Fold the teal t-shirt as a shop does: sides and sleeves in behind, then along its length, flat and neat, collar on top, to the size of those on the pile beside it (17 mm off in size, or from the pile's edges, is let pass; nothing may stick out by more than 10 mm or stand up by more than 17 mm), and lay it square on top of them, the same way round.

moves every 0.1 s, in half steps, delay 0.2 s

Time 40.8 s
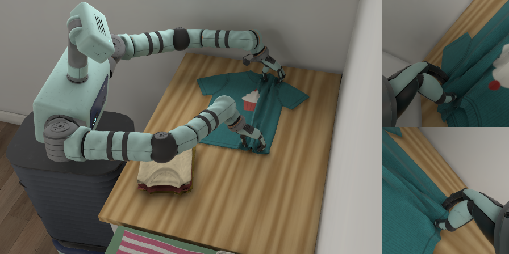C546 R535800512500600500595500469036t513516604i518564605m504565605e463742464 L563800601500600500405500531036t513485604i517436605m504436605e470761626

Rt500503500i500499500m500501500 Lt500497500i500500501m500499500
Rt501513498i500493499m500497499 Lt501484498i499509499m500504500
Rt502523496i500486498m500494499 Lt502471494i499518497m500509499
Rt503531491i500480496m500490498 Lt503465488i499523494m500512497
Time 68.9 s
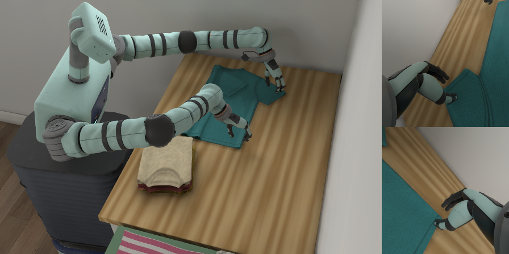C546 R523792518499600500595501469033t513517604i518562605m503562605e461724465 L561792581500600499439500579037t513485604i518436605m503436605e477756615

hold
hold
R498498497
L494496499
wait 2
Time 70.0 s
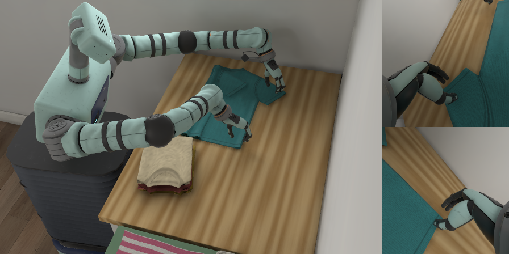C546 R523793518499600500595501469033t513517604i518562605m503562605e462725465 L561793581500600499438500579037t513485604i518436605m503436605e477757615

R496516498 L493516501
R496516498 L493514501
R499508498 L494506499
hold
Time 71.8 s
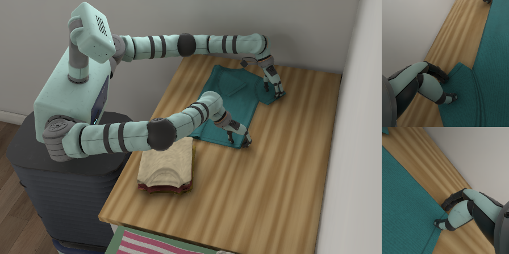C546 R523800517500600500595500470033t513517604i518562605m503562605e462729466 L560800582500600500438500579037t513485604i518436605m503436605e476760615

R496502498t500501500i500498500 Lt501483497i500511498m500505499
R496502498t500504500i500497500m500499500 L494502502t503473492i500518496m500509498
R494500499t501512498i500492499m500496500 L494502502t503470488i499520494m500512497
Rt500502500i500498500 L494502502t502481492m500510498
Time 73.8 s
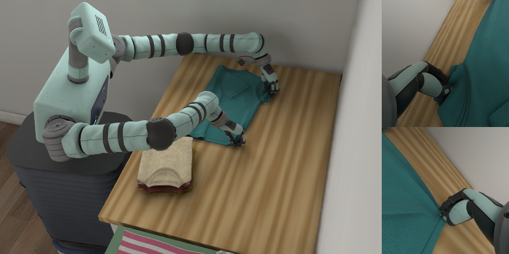C546 R520801518500600500595500469000t510538601i518546604m504548603e462728465 L558800585500600500438500579000t513465602i517452604m504453604e474761619

Rt506525486m500490496 L496504501i499522489m500510496
R497502500 L496504501t503472484i498522489
Ri497480489m500490495
R497502500t506526485m501489495 Li499523489
Ri497479489
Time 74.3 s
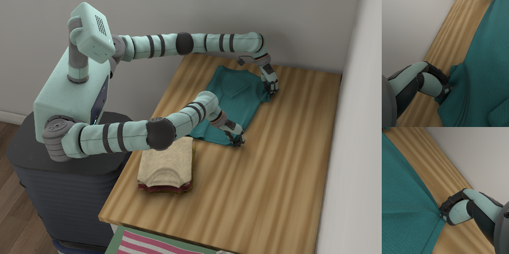C546 R520801518500600500595500469000t511538602i519545604m503547604e462728465 L558800585500600500438500579000t514465603i518452605m505453604e474761619

Lt503471483m499510495
hold
Li499523488m500510495
hold
hold
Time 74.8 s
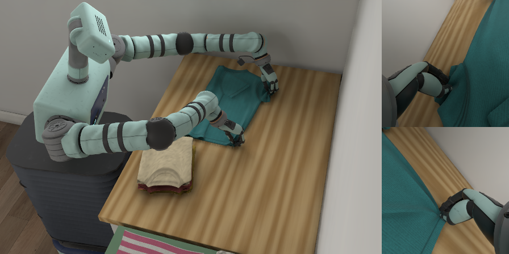C546 R520800518500600500595500469000t511537602i519545605m504547604e462728465 L558800585500600500438500579000t514465603i517452605m503454604e474761619

hold
R497498500 L497498502
R497494500 L497490502500498500500
R497486500500500497500 L495478504499494498500
R494478499 L491466505499492498500
R490474500500500497500i497478488 L487458506499488498500
R488474502499500496500t506527484m500489494 L482456507498482497500
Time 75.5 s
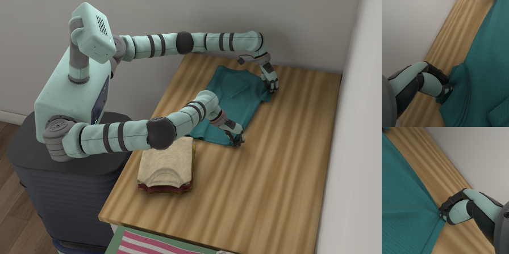C546 R520799519501600500595499469000t511537602i519545605m504547605e462727465 L558799586500600500437500577000t514465603i517452605m503454604e473761621

R487476503499498496500 L478458507496478495500
R485478504498496497500 L476462509498474497500
R487480503499498496500m499488494 L476468509496474498500
R487482503499498496500 L476472509496476495500
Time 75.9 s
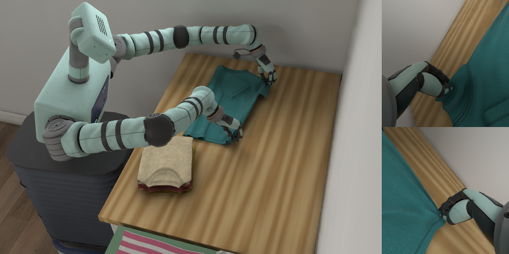C546 R518794519504600499595496470000t511537602i519545605m505547605e461723465 L555790587503600498427503568000t514465603i517452605m503454604e469759629

R484484502499496496500 L477474506496476495500
R484484502498496494500 L475476507496476495500
R484484502498498494500t507528484 L475478507498476497500
R485486504499496496500 L476480509498474497500
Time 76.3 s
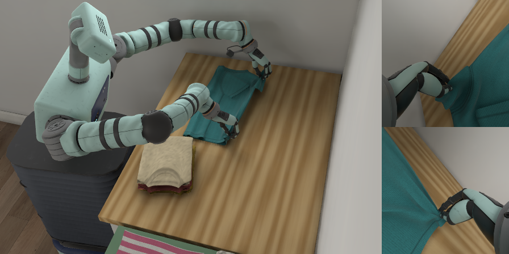C546 R515791520507600498596493472000t510537602i518544605m501546604e460720464 L550784589506600496415507553000t513465603i517452605m503454604e464756637

R487488503499496496500i497478488 L476484509498474494500
R486490501499498496500 L475486507498476494500
R486494501499498496500 L475490507499476496500
R487496503499498496500t508528483m504489495 L475494507499474496500m501510495
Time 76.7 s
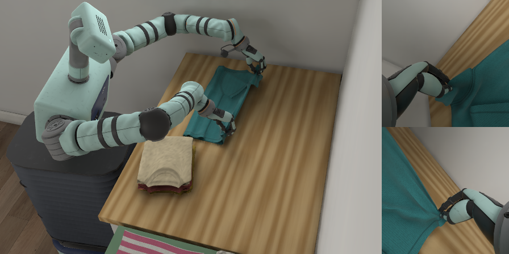C546 R513788521511599497596488475000t510538602i518544605m500546604e459717464 L545780591511599496407512535000t513465603i517452605m503454604e459752643

R487498503499498496500 L475498507499474496500
R487500503499496496500 L473498508500474497500
R488500502m500488494 L473500508500474497500
R488500502499498496500 L473500508500474497500
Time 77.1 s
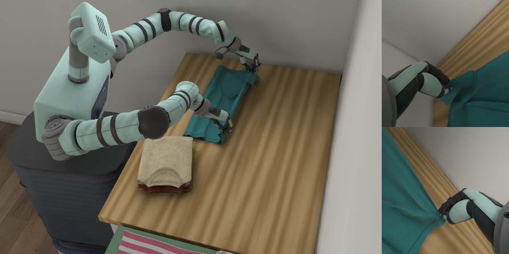C546 R510788522515599497596485477000t511538603i519544605m504546605e459716465 L540779593516599498403516516000t513465603i517452605m505454605e455750647

R488500502 L475502507500474497500
R490500503500498497500 L475502507500476497500
R491502502499498496500 L474504506500476497500
R491502502499498496500 L474506506502476496500m499511494
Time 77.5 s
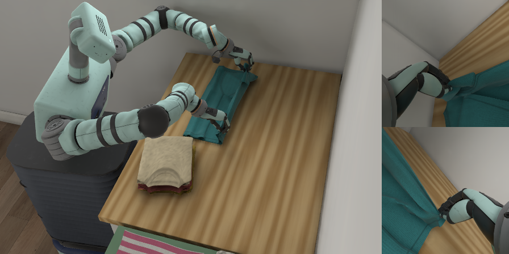C546 R508788523518598496596482478000t511538603i519544605m505546605e459715465 L535780596518598501402518496000t513465603i517452605m505454605e453749649

R491504502499498496500 L474510506502478496500
R493508501499498496500e502502512 L477514506501480494500
R493512501499498496500e501500514 L478520505501482494500
R493512501499498496500e501500514 L480526503502484496500
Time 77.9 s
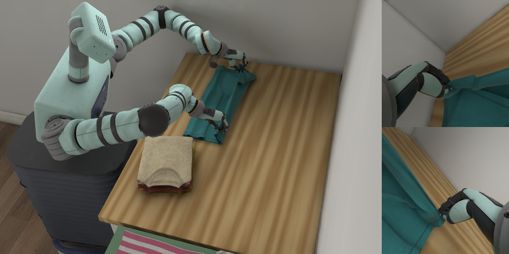C546 R507789524521598496596479480000t511538603i519544605m505546605e459715466 L530782597520598505405521479000t512465603i517453605m505454605e452749650

R494512499499498496500e502502512 L484526502502486499500
R496510498e501502514 L487520503502490499500
R497506500500500497500e500498513 L490514500502494499500
R497502500e500498516 L492510499502496499500
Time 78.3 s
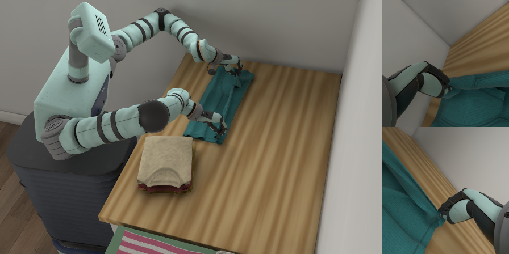C546 R506793524524597495595476482000t511538603i519544605m505546605e459714470 L526788599523597508409524467000t512465603i517453605m504454605e452752649

R498500497 L494504499
R498498497
hold
hold
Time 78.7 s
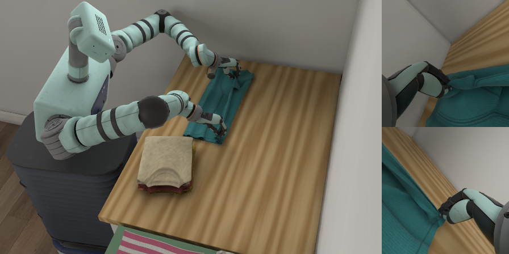C546 R506794524525597495595474482000t511538603i519544605m505546605e459713472 L524791599523597510410525464000t512465603i517453605m504454605e452753649

hold
hold
hold
L499496498
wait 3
R499494498 L499492498
R499490498499500498500 L500486497499502498500
R498488497 L500480497500504497500
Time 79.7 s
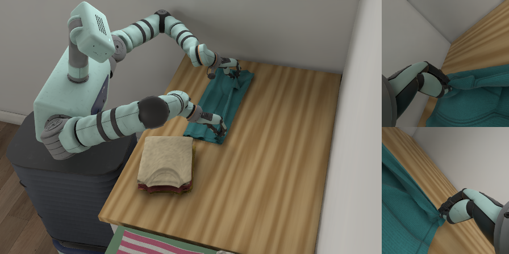C546 R506794524525597495595475482000t511538603i519544605m505546605e459713472 L525791599523597510410525464000t512465603i517453605m504454605e452753649

R499486496 L502474496500506497500
R502482496 L505470493499508498500
R502480496500502500500 L507468492500510500500
R502482496 L508468491500512500500
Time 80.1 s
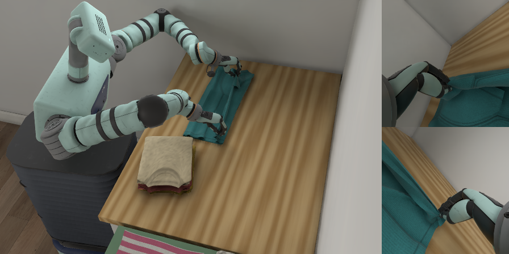C546 R506792524526597495595474482000t511538603i519544605m505546605e458712472 L525788598525596509409526467000t512465603i517453605m504454605e451752649

R503484495500502500500 L511468491499512498500
R506484495 L512470493499514498500
R508486494500502500500 L512472490500516500500
R508488494500504500500 L514476489500516500500
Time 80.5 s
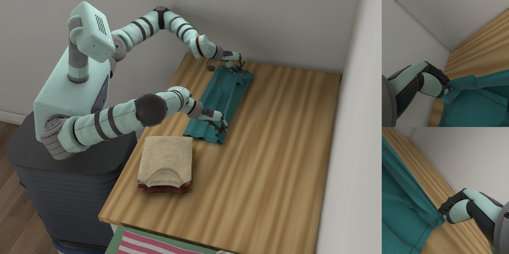C546 R508789523525597494595474480000t511538603i519544605m505546605e457710471 L528782597526596506407526475000t512465603i517453605m504454605e452749650

R508488494 L514478489500514500500
R506490495500502497500 L511482491502512499500
R505492496 L509484493502512499500
R503494498500502500500 L506488495499508498500
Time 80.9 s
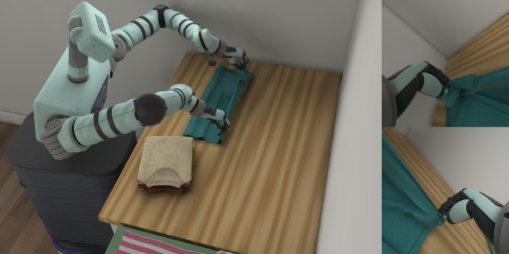C546 R510787522525597494594474478000t511538603i519544605m505546605e457709470 L531777595526597503405526486000t512465603i517453605m504454605e452748649

R502494496 L505492496499506498500
Li499523488
L499494498
hold
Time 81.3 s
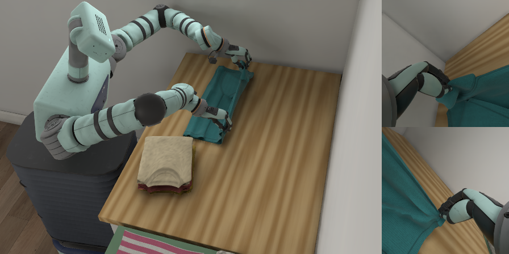C546 R511786522525597493594474477000t511538603i519544605m505546605e457709470 L534775594527596502404527492000t512465603i517453605m504454605e452747649

hold
R500500497 L500500497500502500500
R503504498 L505504493
R505508496 L509510493500504500500
R506510495 L512514493
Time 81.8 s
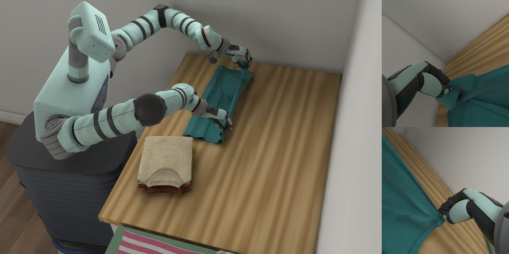C546 R511786522525597493594474477000t511538603i519544605m505546605e457709470 L534775594527596502404527493000t512465603i517453605m504454605e452747649

R506512495500500497500 L511518494502504499500
R505512496 L508518494
R502510496 L502520496
R499510498500500497500 L498520497500498497500
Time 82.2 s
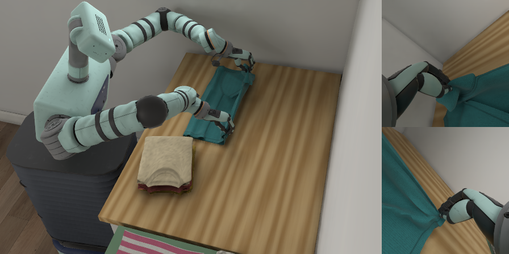C546 R513789521526596494594473477000t511538603i519544605m505546605e458711471 L537779592527596501404527496000t513465603i517453605m504454605e454750648

R493510501 L493520501500494497500
R488508502499498496500 L485520504500490497500
R485506504499498496500 L479518506499486496500
R483506504499498496500 L477516506501484494500
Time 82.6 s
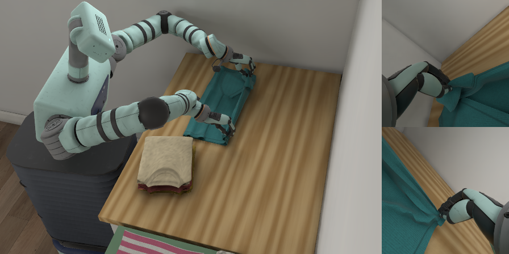C546 R513792521527596493593472477000t511538603i519544605m505546605e459713471 L537784592528596502404528494000t512465603i517453605m504454605e454754647

R483506504 L477516506502484496500
R484504502500498497500e500498513 L478512507502484499500e502506499
R483504504500498497500e498494520 L478510507502486499500
R484502505498498497500e497494522 L475508507500486497500
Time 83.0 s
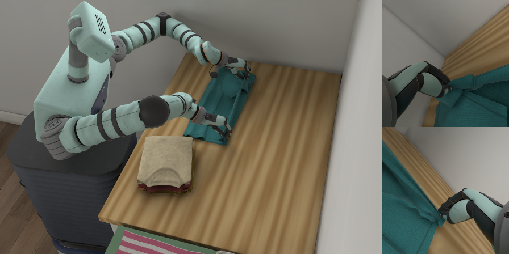C546 R511794522530595493593469478000t511538603i519544605m505546605e459714473 L533789594531595505406531484000t512465603i517453605m504454605e452757648

R484500505 L475504507500486497500
R484500502 L478502507500488497500
R487500500500500497500 L481500505502492499500
R488500502 L483500504502494499500
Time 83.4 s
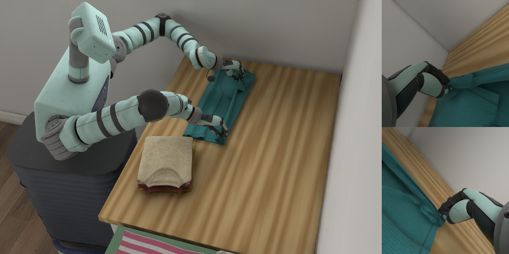C546 R507795524532594493592467480000t511538603i519543605m505546605e458712477 L528791596531594509409533473000t512465603i517453605m504454605e451757649

R491498502 L487500503502494499500
R493498501 L490498503
R494498499500498500500 L494496502500498500500
hold
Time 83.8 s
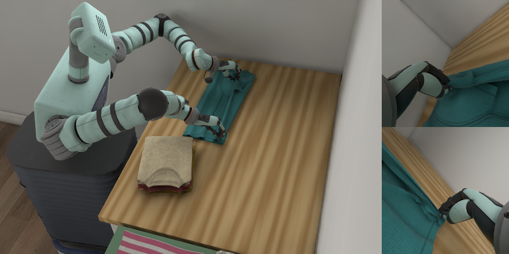C546 R505796524533594493592466480000t511538603i519543605m505546605e458712479 L525792597532594511411534469000t512465603i517453605m504454605e450758649

hold
hold
R500498497501500504500 L499500498499500506500
R500498497503502510500t505522488i497483491m499491495 L500504497497498510500t504476488i499518492m500508496
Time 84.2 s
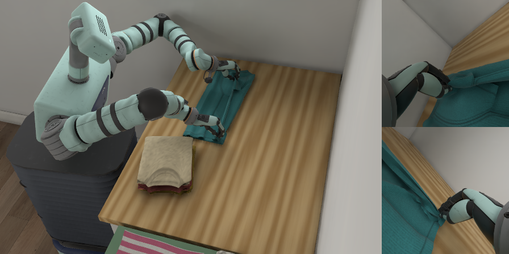C546 R505796524533594493592466481000t511538603i519543605m505546605e458711479 L524792598532594512412534468000t512465603i517453605m504454605e450758649

R500498497504502512500t503506497i498496497m499498498 L499502496494498512500t502492497i500507497m499501498
R500498497503500513500t502495501i499503500m499501500 L498502497494500512500t501504501i500499500m499497500
R499498498503498513500t502487502i499510500m499507500 L493502498496500511500t500510501i500494500m499493500
R496496501503500513500t503491502i499505500m499503500 L490500497496500511500t500508501i500496500m500496501
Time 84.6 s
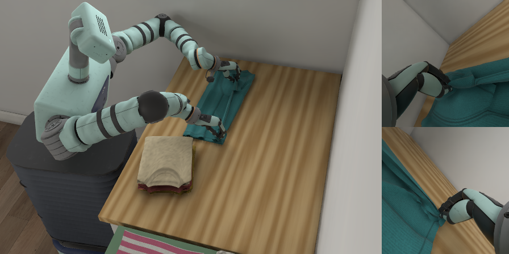C546 R505796524526596495594473479000t511537603i518545605m504547605e458712476 L525794597524597509410526466000t512465603i518453605m504453605e451758649

R491496502503500510500t501491501i500507500m500506500 L489498496496500511500t500508501i500494500m500496501
R488498502502500509500t500496500i500503500m500503500 L486498496497500510500t500503500i500497500m500498500
R486498501501500507500 L484498492498500507500
R484498502501500504500 L481496492498500504500
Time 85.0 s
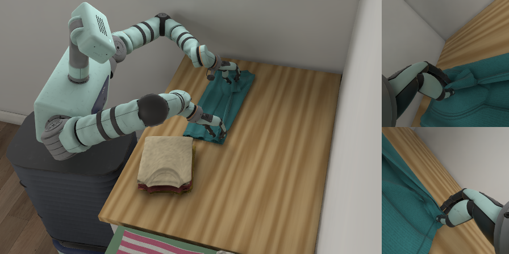C546 R504796525517598496596482479014t513526604i518553605m503552605e458712473 L523795597516598506408517466015t512475604i518447605m503447605e451757649

R484498502 L478496492500500503500
R484496502 L477496490
R483496504 L477496490
R483498504 L477496490
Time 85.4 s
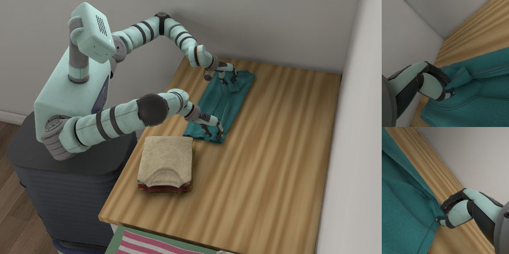C546 R501797525514599497597485479017t513525604i518554605m503554605e458712473 L519795595513599505407514466016t512475604i518446605m503446605e451756649

R484496502 L477496490
R484494502 L478494492
R487492503 L481492492
R488492502 L484492492
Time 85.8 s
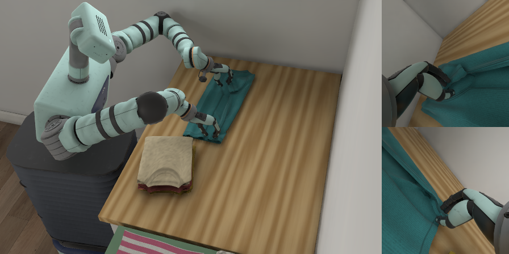C546 R498796526514599497597485479017t513525604i518554605m503554605e458711474 L514795594513599505407514466016t512475604i518446605m503446605e451756650

R491494502 L488492494
hold
hold
hold
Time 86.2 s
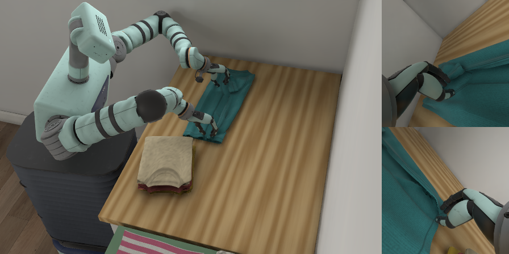C546 R496796527514599497597485479017t513525604i518554605m503554605e457710475 L511794593513599505407514466016t512475604i518446605m503446605e451755650

R498490497501500502500t500499500i500501500m500502500 L496490498t500501500i500499500m500499500
R496482498502500503500t500498500i500502500 L495480497498500501500t500502500i500498500m500498500
R494472499501500504500m500502500 L493470498498502504500m500498500
R494464499501500504500t500497500i500503500m500502500 L492464499498502504500t500503500i500497500m500497500
R494458499502498506500m500502500 L493458498497500505500
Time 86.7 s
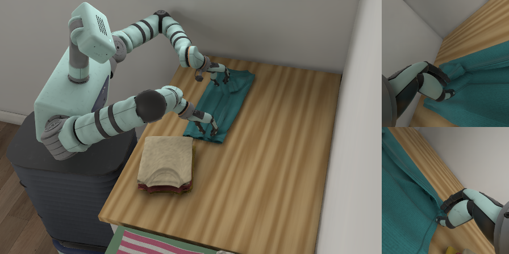C546 R496794527513599498597487479019t513524604i518555605m503555605e457709474 L511792592513599505407513465018t512476604i518445605m503445605e451754650

R496454501502498509500t500497500i500503500m500503500 L496454501498502507500t500503500i500497500m500497500
R500452503502496509500m500502500 L497454502498502507500
R502452506502496506500t500498500i500502500m500502500 L499454506498502507500t500502500i500498500m500498500
R502454509502496506500 L499458506498504507500
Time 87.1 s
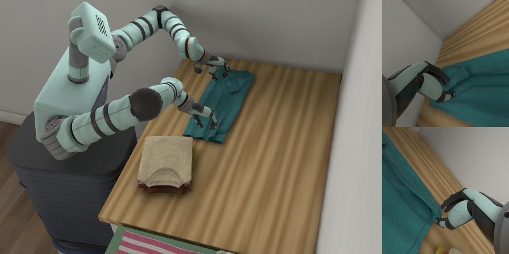C546 R495786528508600499598492480024t513521604i518558605m503558605e455704471 L510784592508600503406509467024t512479604i518442605m503442605e451748651

R503458510501494507500t500498500m500501500 L501462507498504507500t500502500i500499500m500499500
R502466509499494506500m500501500 L501470507499504506500
R501474507501496504500i500501500m500501500 L499476506498504504500i500499500m500499500
R501480504 L500480503
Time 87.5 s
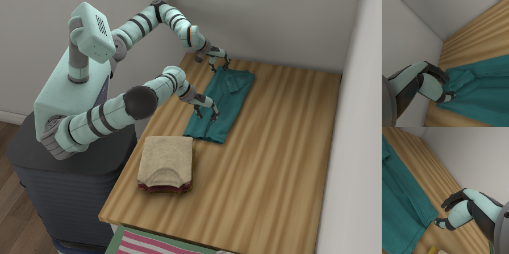C546 R496776530502600500599498484028t512519604i518560605m503560605e452700468 L510775594503600501405503469028t512481604i518440605m503440605e450742651

R500484503501498502500 L500486503500502503500
R498490501
hold
L499496498
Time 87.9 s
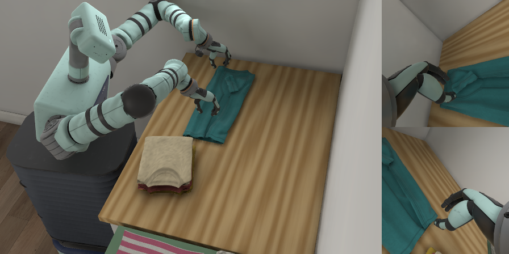C546 R496772531500600500599500486030t512518604i518560605m503560605e451699468 L510772595500600500404500471029t512482604i518439605m503439605e449740652

hold
Lt501503500i500498500m500498500
L502500496500502500500
L509502493500506503500t500503500i500497500m500497500
L517508489499512506500t500505500i500495500m500495500
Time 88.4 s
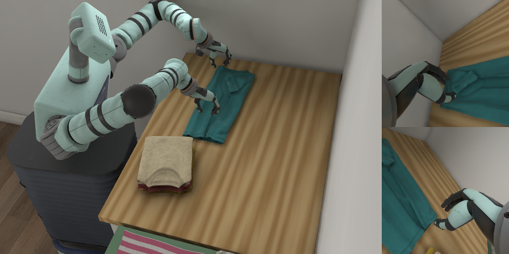C546 R496772531500600500599500486030t512518604i518561605m503561605e451699468 L511772595500600500404500471032t513483604i518438605m503438605e449740652

L522512485498514507500t500503500i500497500m500497500
L524516486499516508500t500507500i500494500m500493500
L524520486499516508500t500502500i500498500m500498500
L521522488497512510500t500506500i500494500m500494500
